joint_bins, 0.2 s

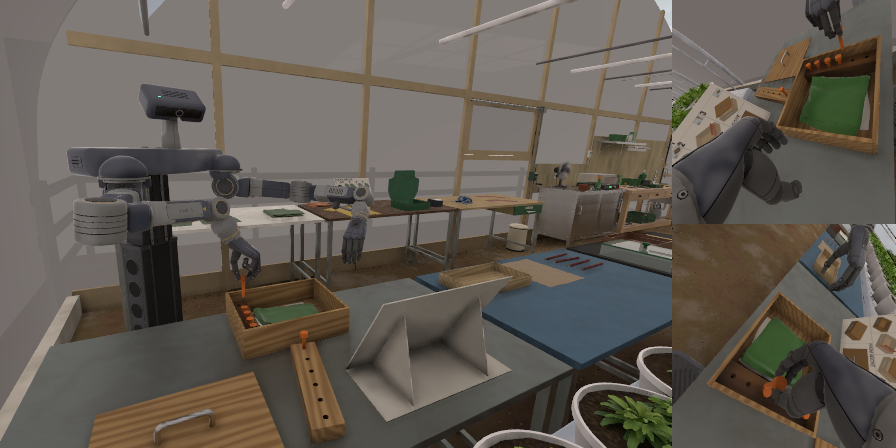R joints 41 90 -95 122 70 -63 37, 362 -54 178, -11 -13 -99, 65 74 -17, 14, tips 15 33 124, 24 64 125, 6 59 125, -10 42 56, -22 42 51. L joints 33 85 -82 39 117 -85 -81, 614 230 199, -1 0 -100, -9 100 0, 58, tips 15 -10 124, 21 -83 125, 4 -84 125, -13 -84 122, -28 -85 109. Torso joints 624. Base. Camera 1006 -855 589, -37 90 -23, 92 39 3

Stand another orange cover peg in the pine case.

121 118 114 135 105 128 146 1 128 128 128 128 128 128 128 128 128 128 128 128 128 128 128 128 128 128 128 128 128 128 156 128 128 128 128 128 128 128 128 128 128 128 128 128 128 128 128 128 128 128
